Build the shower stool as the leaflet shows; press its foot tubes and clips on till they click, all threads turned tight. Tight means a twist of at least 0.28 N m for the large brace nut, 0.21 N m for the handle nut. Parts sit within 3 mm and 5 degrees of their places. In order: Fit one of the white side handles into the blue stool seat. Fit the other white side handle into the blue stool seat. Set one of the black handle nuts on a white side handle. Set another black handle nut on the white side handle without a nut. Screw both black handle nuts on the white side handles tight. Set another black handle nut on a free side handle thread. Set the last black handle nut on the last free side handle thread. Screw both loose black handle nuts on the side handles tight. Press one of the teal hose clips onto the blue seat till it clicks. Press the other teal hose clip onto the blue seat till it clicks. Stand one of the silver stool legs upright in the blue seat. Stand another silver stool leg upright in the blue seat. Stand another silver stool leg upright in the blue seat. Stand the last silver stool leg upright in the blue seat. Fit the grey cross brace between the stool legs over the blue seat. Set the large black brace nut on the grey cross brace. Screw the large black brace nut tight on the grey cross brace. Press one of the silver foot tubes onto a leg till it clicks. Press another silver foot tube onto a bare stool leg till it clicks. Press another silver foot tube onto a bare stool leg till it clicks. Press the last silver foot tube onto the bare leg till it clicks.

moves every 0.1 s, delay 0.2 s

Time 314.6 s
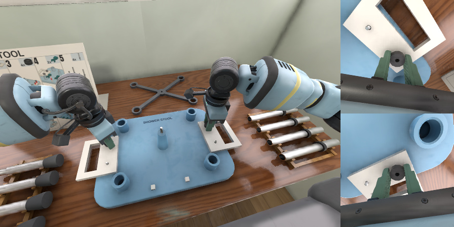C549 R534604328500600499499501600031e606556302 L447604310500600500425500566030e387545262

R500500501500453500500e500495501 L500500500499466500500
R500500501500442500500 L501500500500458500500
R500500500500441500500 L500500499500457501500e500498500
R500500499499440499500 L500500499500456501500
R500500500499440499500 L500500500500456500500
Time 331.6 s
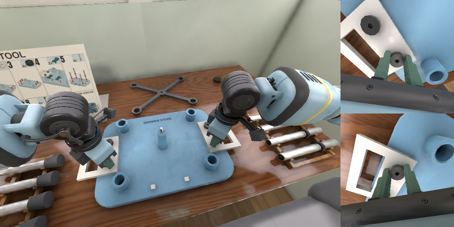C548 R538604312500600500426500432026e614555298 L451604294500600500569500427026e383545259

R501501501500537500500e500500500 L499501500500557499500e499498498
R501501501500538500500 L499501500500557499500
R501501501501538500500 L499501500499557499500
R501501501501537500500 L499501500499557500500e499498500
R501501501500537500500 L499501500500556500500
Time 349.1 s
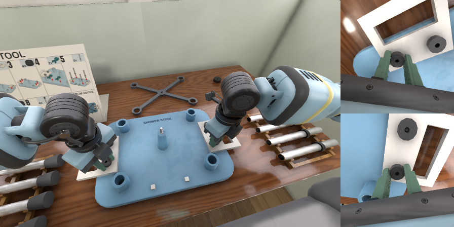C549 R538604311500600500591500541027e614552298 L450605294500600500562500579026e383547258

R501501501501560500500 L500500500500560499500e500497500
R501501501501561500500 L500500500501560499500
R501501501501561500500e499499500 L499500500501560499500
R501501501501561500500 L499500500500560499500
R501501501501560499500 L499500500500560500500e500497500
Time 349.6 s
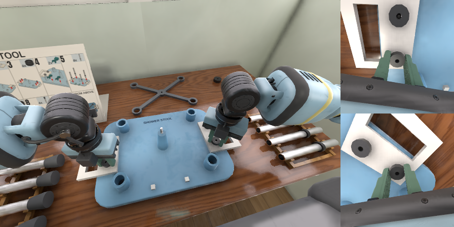C549 R538604311499600499577500436027e614553298 L451605294500600500598500480026e383546258

R502501501501560499500 L499500500500560500500
R502501501501561499500 L499500500500560499500
R502501500501561499500 L499500500500560499500e499497499
R502501500501560499500 L499500500500560500500
R502501500501560499500e500500500 L499500500500560500500
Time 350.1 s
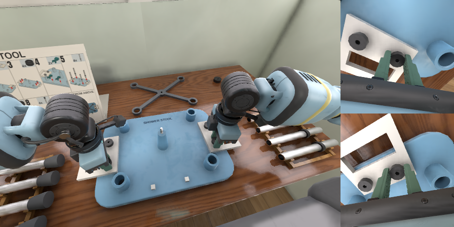C549 R538604312499600499478499403027e614555297 L451605294501600500526500403025e383545258

R501501500501561499500 L499500501500560500500
R501501500501561499500 L499500501500560499500e500497500
R501501500501560499500 L499500501500560499500
R501501500501560499500 L499500501501560499500
R501501500501560499500e499501500 L499500501501560499500e499497499
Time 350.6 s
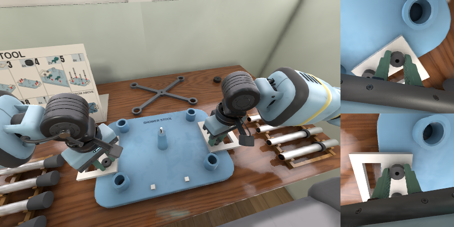C549 R538604312499600499403499477027e614556297 L450605294500600500425500434025e383544258

R501501500501560499500 L499500501501560499500
R501501500500560499500 L499500501500560499500
R501501500500560499500 L499500501500560499500
R501501500500560499500e499502500 L499500501500560499500e499497499
R500501500500556499500 L499500501500556499500
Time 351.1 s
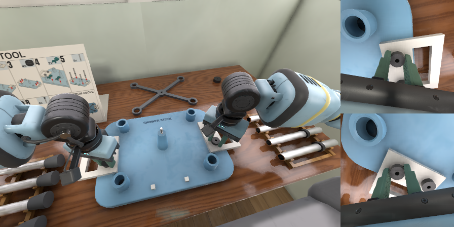C549 R538604312499600500436500577027e614558297 L450605294500600500407500538025e383543259

R500501500500536499500 L499500501500536499500
hold
hold
hold
R500500500500500500510 L499499501500499500511
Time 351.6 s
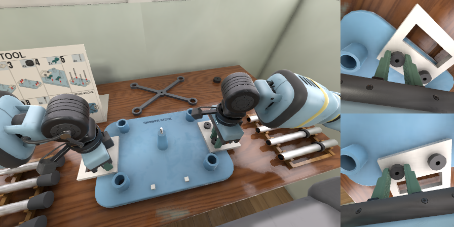C549 R538605312500600500484500599027e614559297 L450605294500600500440500580025e383543259

R500500500500495500500 L499499501500496500500
R500500500500475499500 L500499500500481499500
R500500500500453499500e500495502 L500500500500465500500
R500500500499442500500 L500500500499458500500e501499501
R500500500499440500500 L501500500499457500500
R500499500500440500500 L501500500500457500500
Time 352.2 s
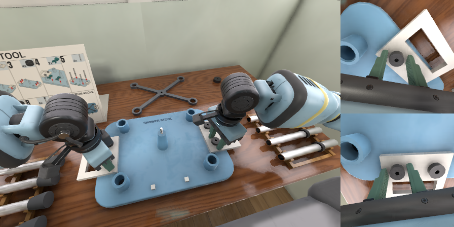C549 R538604312500600500441500581037e614557297 L450605294500600500416500555036e383543258

R500500500500440500500 L500500500500457501500
R500500501499440500500 L499500500500456501500
R500500500499440499500e500495501 L500500500500457500500e500499500
R500500500500440500500 L500500500500457500500
R500500500500440500500 L500500500500457500500
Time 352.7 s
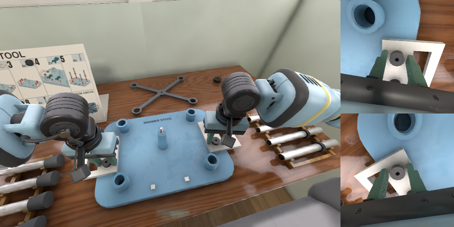C549 R538605312500600500401500484037e614556297 L450605294500600500402500478036e383543258

R500500500499441500500 L500501500500457500500
R500500500499440499500e500495501 L500500500500456500500e500499500
R500500500500440500500 L500500500500456501500
R500500500500440500500 L500499500500457501500
R500500500499440500500 L500500500500457500500
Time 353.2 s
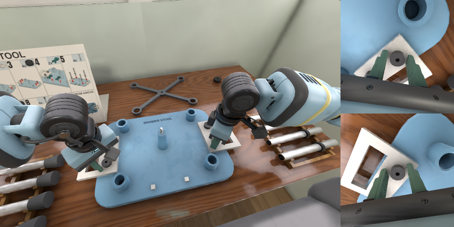C549 R538605312500600500470500405037e614554297 L450605294500600500448500415036e383544258

R500500500499440499500e501497501 L500500500500457500500
R500500500500440500500 L500500500500457500500
R500500500500440500500 L500500499500456500500e500499500
R500500500500440500500 L500500500500456500500
R500500500499440500500e499494501 L500500500499457501500
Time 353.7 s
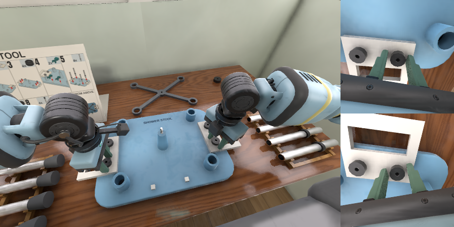C549 R538605312500600500572500430037e614553298 L450604294500600500525500403036e382545258

R500500500499440500500 L500500500499457501500
R501500500500440500500 L500500500500457500500
R500500500500440500500 L500500500500457500500
R500499500500440500500 L500500500500456500500e500499500
R500500500500441500500 L500500500500456501500
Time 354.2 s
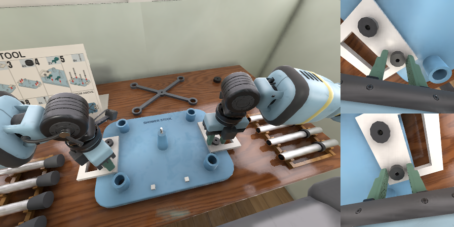C549 R538605311500600500594500533037e614552298 L450605294500600500587500450036e382546258

R500500500500444500500e500497500 L500500500500460501500
R500500500500464499500 L501500500500475500500
R500500500500490500463 L500500500500493500464
R500500500500522500500 L500500500500515500500
R500500500500547500500 L500500500500534500500
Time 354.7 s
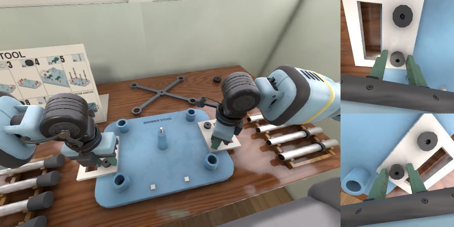C549 R538605312500600500536500593037e614551298 L450605294500600500599500511035e382546258

R500500501500558500500e500500500 L499500500500542500500
R500500501501560500500 L499500500500544500500
R500500501501560500500 L499500500500544499500
R501500501501561500500e500501500 L499500500500544499500e499496499
R501500501501561500500 L499500500500544499500
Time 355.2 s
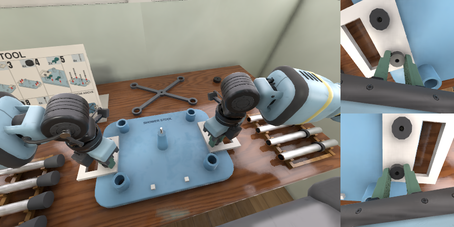C549 R538605311500600500595500531026e614553298 L450605294500600500586500449026e383546258

R501500501501560500500 L499500500500544499500
R501500501501560500500 L499500500500543499500
R501500501501561500500e500501500 L499500500500543500500e499497499
R502500501501560500500 L499501500500544500500
R502500501501560500500 L499501500500544500500
